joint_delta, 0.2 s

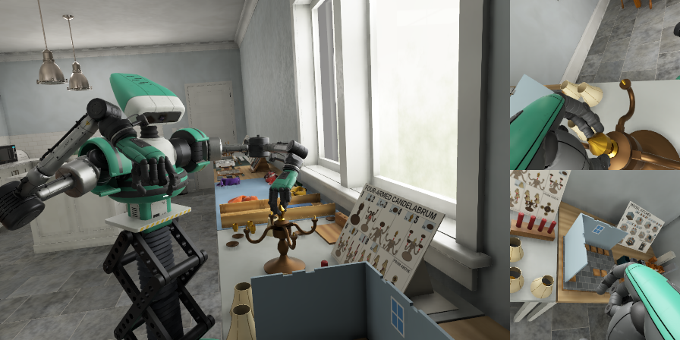R joints 46 73 -6 118 80 -94 21, 435 -335 384, -1 0 -100, 98 18 -1, 40, tips 15 9 117, 15 85 118, 6 43 74, -10 40 66, -22 39 59. L joints 90 47 -85 86 119 -73 -64, 501 135 215, 0 0 -100, 13 99 0, 26, tips 15 -27 124, 24 -68 125, 6 -67 125, -10 -40 66, -22 -39 59. Torso joints 280. Base. Camera 1044 -833 538, -54 83 -16, 84 54 -8

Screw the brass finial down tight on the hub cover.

R499500500500500500500501t500500500i500499500m500501500r500500500l500500500 L496477508466512455437482t503481494i499511497m500509497r500500497l501500497 B500500500
